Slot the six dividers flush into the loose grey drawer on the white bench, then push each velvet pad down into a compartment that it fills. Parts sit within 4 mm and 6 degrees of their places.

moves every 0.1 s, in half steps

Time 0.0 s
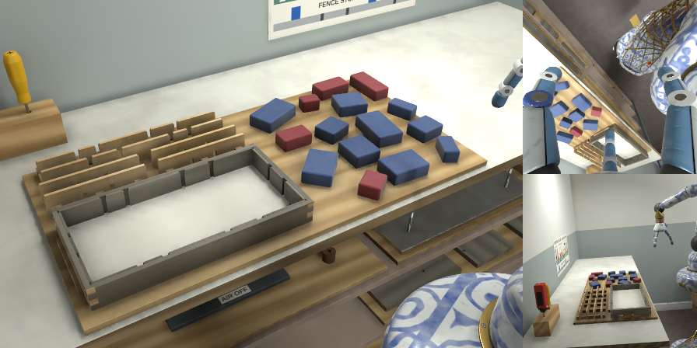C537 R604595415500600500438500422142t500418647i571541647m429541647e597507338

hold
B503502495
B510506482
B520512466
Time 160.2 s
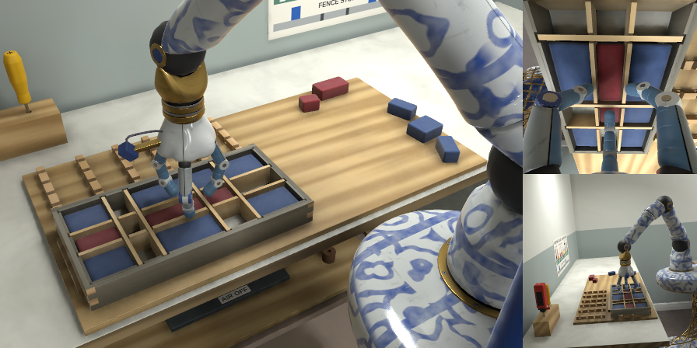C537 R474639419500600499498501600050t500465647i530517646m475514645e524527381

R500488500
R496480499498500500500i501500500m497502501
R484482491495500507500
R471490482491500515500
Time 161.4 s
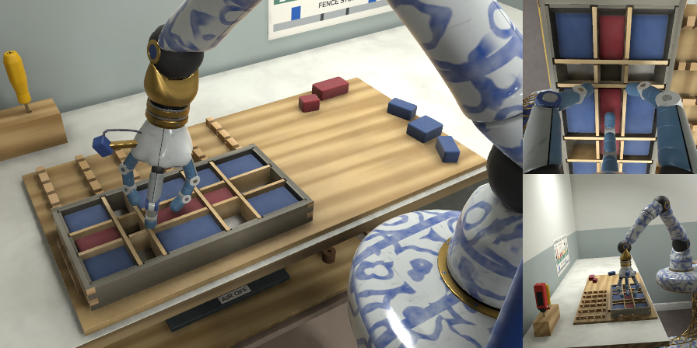C537 R461639411480597487496513599054t500465647i531517646m470517647e526526386

hold
hold
R504484503t500505500i496498500m504498500
R509470508500498500500
R528468522502492500500t500505500i496498500m504498500
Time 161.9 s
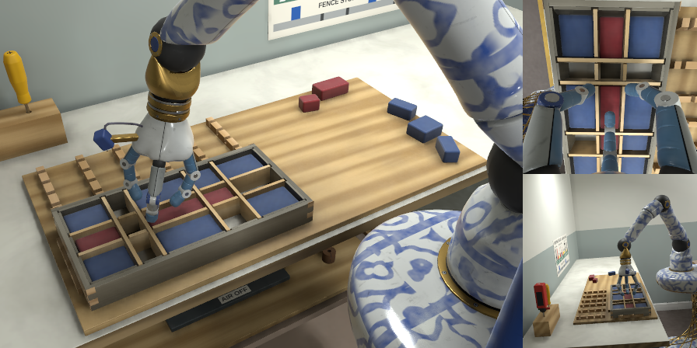C537 R461636412479597487496513599051t500467647i529516646m471517647e528525386

R549472540504484501500t500503499i497499499m503498499
R570480559506472499500t500506498i492496498m508495498
R583490572508464500500t500501500i499500500m500499500
R591498575510458500500t500499501m499501501e533488527
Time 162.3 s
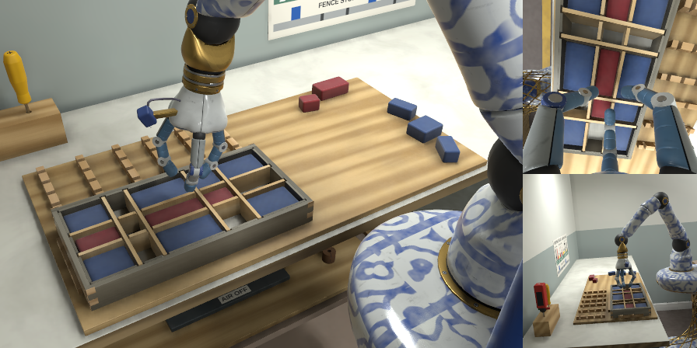C537 R475631424481597488476508597037t500473645i523513645m478513645e536520391

R593500576513456498500
R591498575513454498500
R591500577511454498500
R592500578511454496500
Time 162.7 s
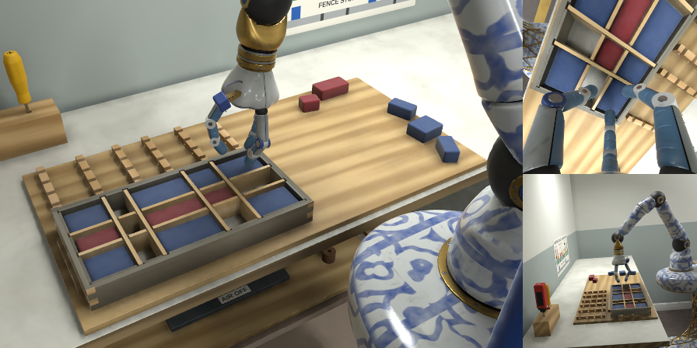C537 R495631442484598490444500583043t500471647i525515646m475515647e544518398

R592500578511454496500
R591500577509454498500
R591500575509454498500
R591500575509452496500
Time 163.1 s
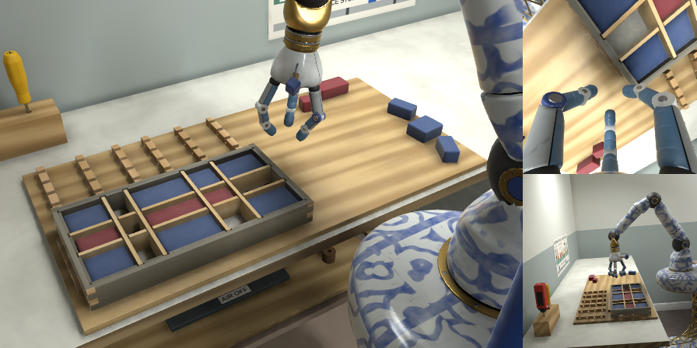C537 R516631459489599492419495558043t500471647i525515646m475515647e550519407

R591500575509452496500
R591500577507454495500
R592500578507454495500
R593500576507454495500e525518540
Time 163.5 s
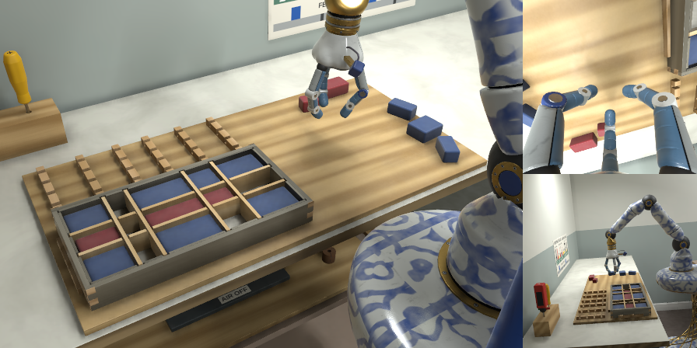C537 R536631477494600494403495525043t500471647i525515646m475515647e557522416

R591500575507454495500e525520540
R591500575507454495500e532524543
R591502575507454497500e536526546
R589506573505456497500
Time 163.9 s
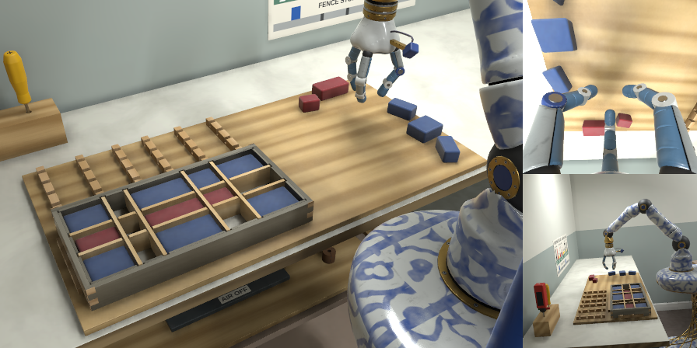C537 R556631494497600497401497490043t500471647i525515646m475515647e563528426

R582512570505462495500
R568520557505472495500
R551528543505482497500
R527530526502490498500
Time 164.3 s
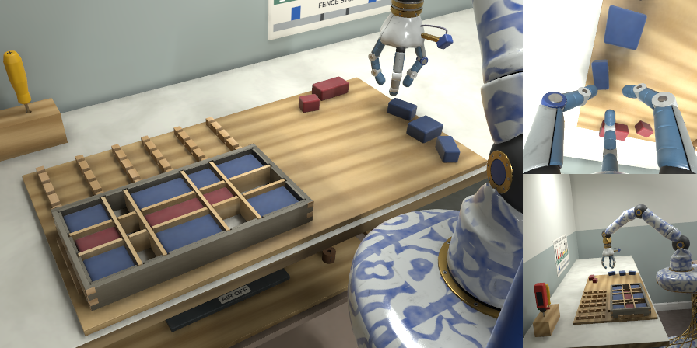C537 R571635507500600499405500468043t500471647i525515646m475515647e570536436

R510526510
R502514502
R500504500
hold
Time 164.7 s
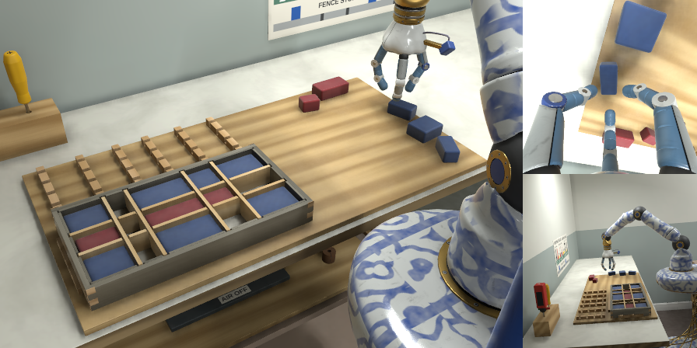C537 R572639509501600499406500466043t500471647i525515646m475515647e571538438

hold
R500506502
R502514502502498500500
R502522502
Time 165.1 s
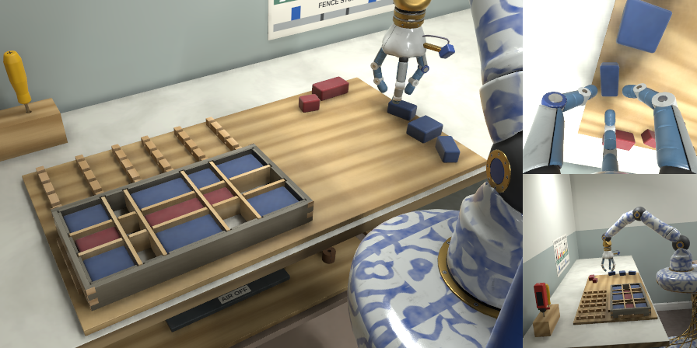C537 R573641509500600500406500465043t500471647i525515646m475515647e571538439

R502524500
R500524500
R500520500t500503500i499499501m502498500
R500516500t500505500i494496501m504497500
